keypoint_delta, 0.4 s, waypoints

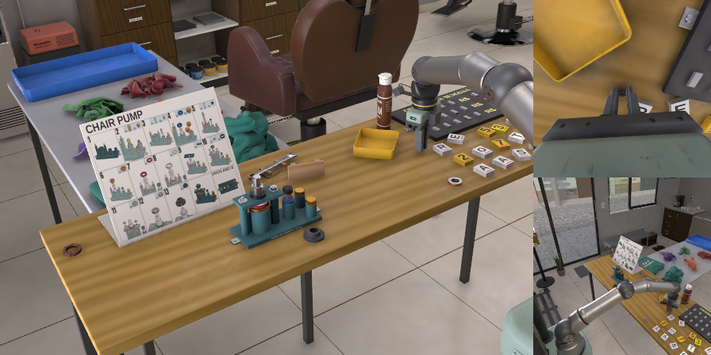R 385 843 1566, 0 100 0, 66 0 75, 13. Base. Camera 861, -3 51 86, 100 6 0

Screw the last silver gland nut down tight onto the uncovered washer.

R390420415516500506485500494 B500500500
